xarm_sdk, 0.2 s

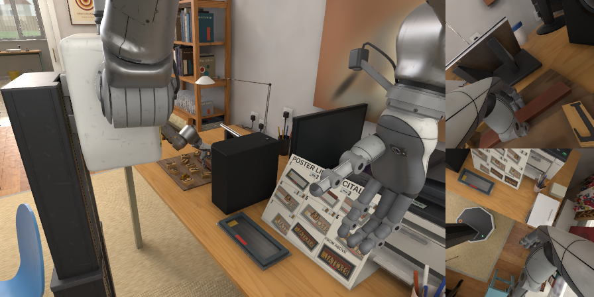R 278 -502 527, -79 1 -61, 61 0 -79, 104, tips 9 -10 133, 25 112 135, 7 113 135, -11 113 131. L 485 623 26, 0 0 -100, -99 -15 0, 29, tips 15 -27 134, 25 -72 136, 7 -73 135, -11 -44 71. Base. Camera 30 -735 750, 34 85 -40, 93 -37 0
right.set_servo_cartesian([278.4, -501.7, 527.4, -127.8, 0.0, 89.6])
right.set_gripper_position(850)
right.move_thumb(8.8, -10.0, 133.1)
right.move_index(24.9, 112.3, 134.9)
right.move_middle(6.5, 112.7, 135.3)
right.move_ring(-11.4, 113.2, 131.3)
left.set_servo_cartesian([485.3, 623.0, 26.0, -179.9, -0.2, -81.2])
left.set_gripper_position(241)
left.move_thumb(14.7, -27.2, 133.8)
left.move_index(25.5, -72.1, 135.5)
left.move_middle(6.6, -73.4, 135.0)
left.move_ring(-10.7, -43.5, 71.2)
base.move(0.0, 0.0, 0.0)

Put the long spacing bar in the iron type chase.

right.set_servo_cartesian([278.3, -501.7, 527.4, -127.8, -0.1, 89.6])
right.move_thumb(8.8, -9.9, 133.1)
right.move_index(24.9, 112.2, 134.9)
right.move_middle(6.5, 112.7, 135.4)
right.move_ring(-11.4, 113.0, 131.4)
left.set_servo_cartesian([485.1, 623.1, 26.0, -179.9, -0.2, -81.2])
left.set_gripper_position(211)
left.move_thumb(14.8, -27.2, 134.8)
left.move_index(25.5, -71.1, 135.5)
left.move_middle(6.6, -69.4, 135.0)
left.move_ring(-10.6, -43.5, 71.1)
base.move(0.1, 0.0, 0.0)
